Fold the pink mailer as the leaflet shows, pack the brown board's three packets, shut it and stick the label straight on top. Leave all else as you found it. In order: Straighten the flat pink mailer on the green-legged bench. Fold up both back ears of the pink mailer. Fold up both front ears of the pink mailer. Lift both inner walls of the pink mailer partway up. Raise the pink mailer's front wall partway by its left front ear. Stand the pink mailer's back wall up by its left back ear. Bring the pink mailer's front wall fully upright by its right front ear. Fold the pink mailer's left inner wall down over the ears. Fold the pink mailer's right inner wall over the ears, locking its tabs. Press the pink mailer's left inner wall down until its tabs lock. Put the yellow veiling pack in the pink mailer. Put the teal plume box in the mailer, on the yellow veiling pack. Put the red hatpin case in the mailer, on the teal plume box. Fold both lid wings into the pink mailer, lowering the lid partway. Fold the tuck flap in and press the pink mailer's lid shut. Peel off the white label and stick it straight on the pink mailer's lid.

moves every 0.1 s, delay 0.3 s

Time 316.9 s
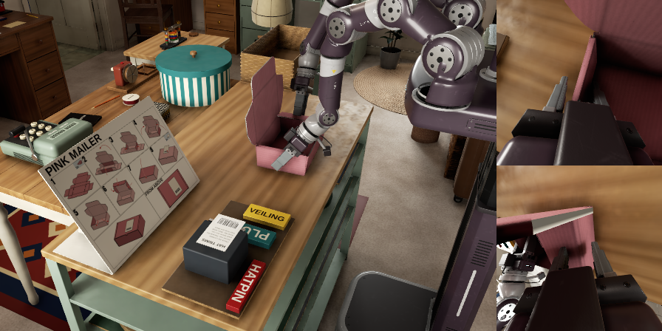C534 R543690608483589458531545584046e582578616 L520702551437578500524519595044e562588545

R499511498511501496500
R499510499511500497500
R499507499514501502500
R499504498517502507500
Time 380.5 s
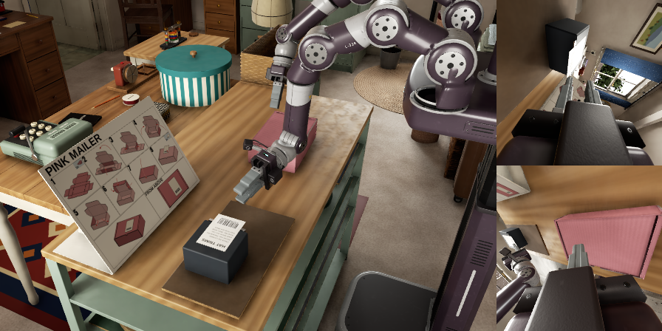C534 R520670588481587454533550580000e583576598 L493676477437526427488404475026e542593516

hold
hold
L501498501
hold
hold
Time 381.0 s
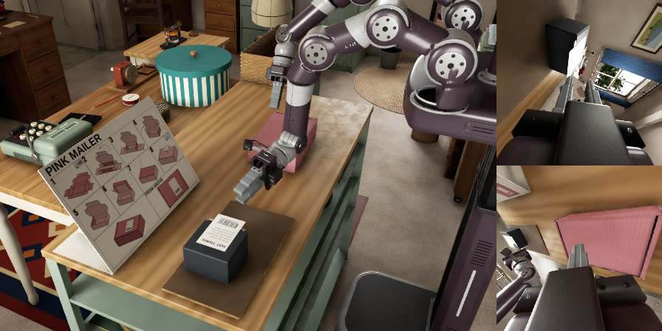C534 R519670588481587454533550580000e583576599 L493676477437526427488404475026e542593516

hold
R501499500500500501530 L500505496
L498510492500499500500
R501499499500500500500 L496515489
L494517487
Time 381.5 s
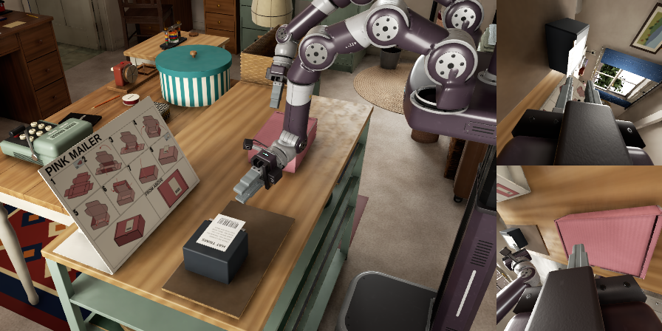C534 R519670588481587454533550580000e583576599 L493676477437526427488404475026e542593515

L493516483
L493512481
L495506484
L497502490
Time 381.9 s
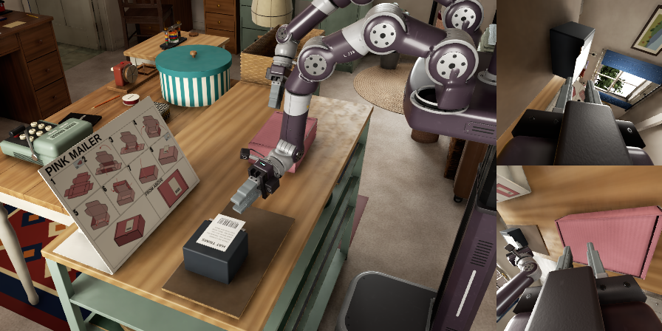C534 R519670587480587454533550580030e583576599 L490683471438526426489404475026e541601510

R502499501 L499500496
hold
hold
hold
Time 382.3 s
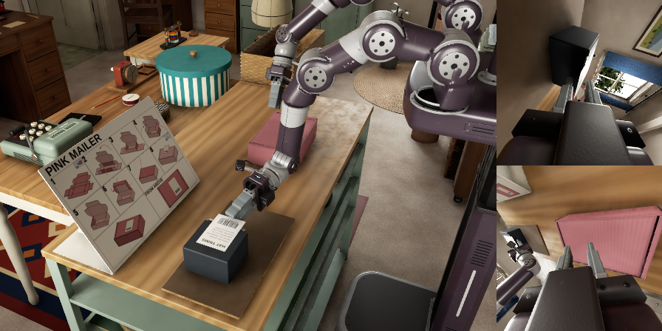C534 R519670587480587455533550580030e583576599 L488686466438527426489404475026e540603506

L501499500500499500474
hold
L501498500500500500500
hold
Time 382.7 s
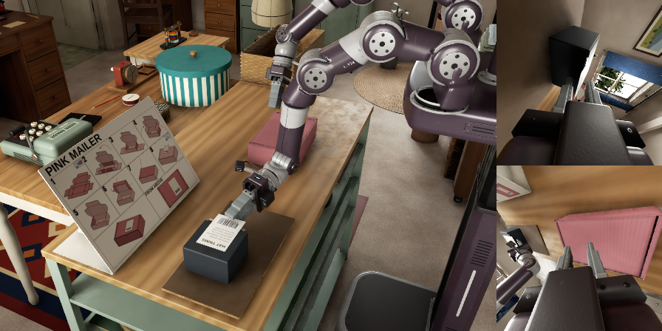C534 R519670588480587454533550580030e583576599 L488687465438527426489404475026e540603506

L502504501
L503501503
L504496505
L506489509504500499500
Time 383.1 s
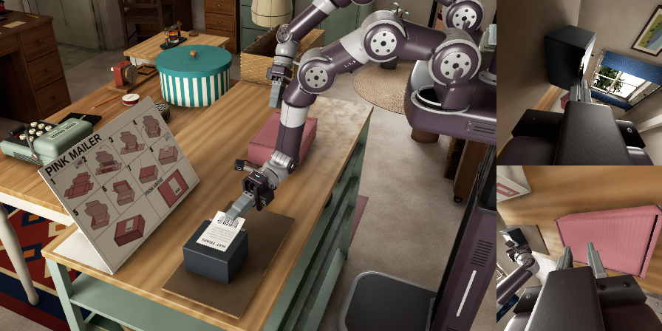C534 R520670588480587454533550580030e583576599 L488685465438525426489403477000e540603506

L508478513505500499500
L508460513505500499500
L509449515504502498500
L513458529503509498500
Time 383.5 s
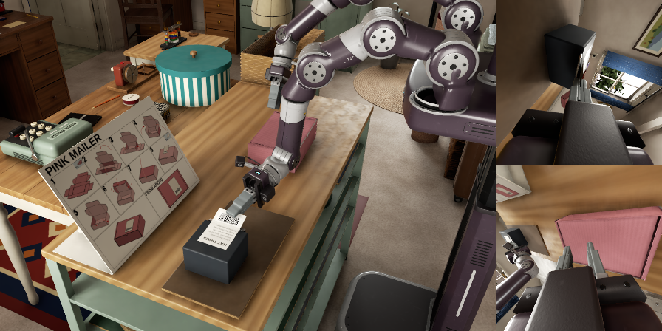C534 R519670588480587454533550580030e583576599 L489681468438529427488404473000e540596508

L519475545501517499500
L523489555500522500500
L524497560500524501500
L525501562500525501500
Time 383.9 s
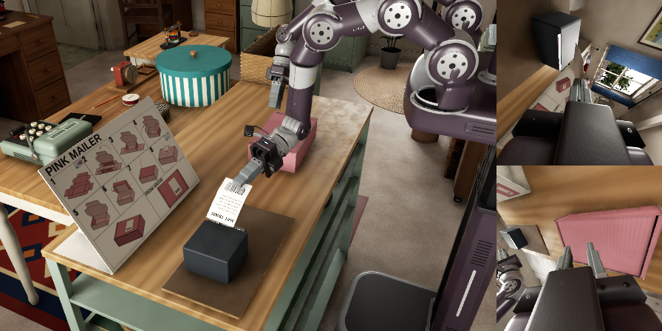C534 R519670587480587454533550580030e583576599 L494665480430533437481406471000e545577515

L526502561500525500500
L527502561500525500500
L527502562500526500500
L527502562500526500500
